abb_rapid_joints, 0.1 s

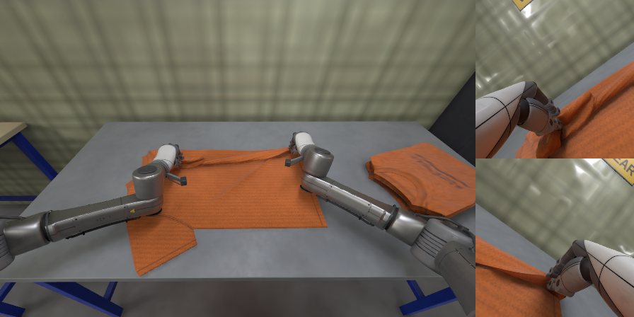R joints 37 43 -51 92 -11 -47 78, 785 -238 833, 54 0 -84, 84 0 54, 0, tips 17 41 135, 25 54 136, 8 55 136, -11 51 132. L joints 38 55 -64 110 -16 -58 93, 698 232 842, 55 0 -84, -84 0 -55, 0, tips 17 -43 135, 26 -57 136, 4 -55 136, -11 -52 132. Torso joints 659. Base. Head 0 42. Camera 139 0 1364, 74 0 -67, 0 -100 0
T_ROB_R: MoveAbsJ [37.1,43.3,-51.1,91.8,-11.4,-47.2,78.2], vmax, fine, tool0;
T_ROB_R: g_MoveTo 0.0;
T_ROB_R: Set_thumb [16.8,40.6,135.4];
T_ROB_R: Set_index [25.4,54.1,135.7];
T_ROB_R: Set_middle [8.4,54.6,136.2];
T_ROB_R: Set_ring [-11.1,51.2,131.7];
T_ROB_L: MoveAbsJ [37.7,55.4,-64.2,109.5,-16.3,-58.1,93.0], vmax, fine, tool0;
T_ROB_L: g_MoveTo 0.0;
T_ROB_L: Set_thumb [17.2,-43.3,135.4];
T_ROB_L: Set_index [25.8,-56.8,136.5];
T_ROB_L: Set_middle [4.5,-55.2,136.2];
T_ROB_L: Set_ring [-11.0,-51.6,131.6];
Set_torso [658.5];
Set_base [0.0,0.0,0.0];
Set_head [0.0,42.1];

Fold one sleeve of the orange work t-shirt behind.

T_ROB_R: MoveAbsJ [41.2,45.0,-52.8,92.9,-1.7,-50.4,74.2], vmax, fine, tool0;
T_ROB_R: Set_thumb [21.7,80.2,115.5];
T_ROB_R: Set_index [19.3,32.0,125.7];
T_ROB_R: Set_middle [5.7,42.7,129.9];
T_ROB_L: MoveAbsJ [42.3,56.7,-64.1,111.6,-7.0,-60.2,88.5], vmax, fine, tool0;
T_ROB_L: g_MoveTo 0.6;
T_ROB_L: Set_thumb [21.9,-82.6,115.7];
T_ROB_L: Set_index [19.5,-34.1,126.1];
T_ROB_L: Set_middle [5.8,-43.0,129.4];
Set_base [-0.1,0.0,0.0];
